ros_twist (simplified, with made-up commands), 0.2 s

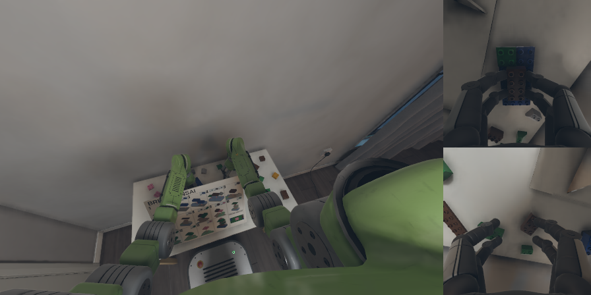R 506 -206 67, 0 1 -100, -27 96 1, 57, tips 19 -36 147, 18 36 147, -18 36 147, -18 -36 147. L 503 48 47, 1 0 -100, 95 32 1, 25, tips 18 19 146, 18 -23 146, -18 -22 146, -18 20 146. Base. Camera 104 -22 907, 57 -17 -81, -29 -96 0

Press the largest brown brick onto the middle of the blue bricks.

right_twist: {linear: {x: 0.000, y: 0.000, z: 0.000}, angular: {x: 0.00, y: 0.00, z: 0.00}}
right_gripper: {position: 0.057}
right_thumb: {thumb_x: 0.000, thumb_y: 0.000, thumb_z: 0.000}
right_index: {index_x: 0.000, index_y: 0.000, index_z: 0.000}
right_middle: {middle_x: 0.000, middle_y: 0.000, middle_z: 0.000}
right_ring: {ring_x: 0.000, ring_y: 0.000, ring_z: 0.000}
left_twist: {linear: {x: 0.004, y: 0.002, z: -0.004}, angular: {x: 0.00, y: 0.00, z: 0.00}}
left_gripper: {position: 0.026}
left_thumb: {thumb_x: 0.000, thumb_y: 0.042, thumb_z: 0.015}
left_index: {index_x: 0.000, index_y: -0.067, index_z: 0.021}
left_middle: {middle_x: 0.000, middle_y: -0.065, middle_z: 0.021}
left_ring: {ring_x: 0.000, ring_y: 0.065, ring_z: 0.022}
cmd_vel: {linear: {x: 0.000, y: 0.000}, angular: {z: 0.00}}
